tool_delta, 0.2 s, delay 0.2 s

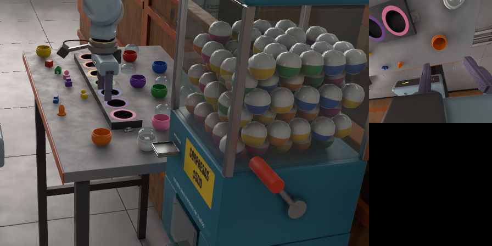R -158 558 1341, 0 100 0, 34 0 -94, 60. Base. Camera 703, 3 43 90, 100 -8 0

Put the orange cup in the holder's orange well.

R490478563500500500500
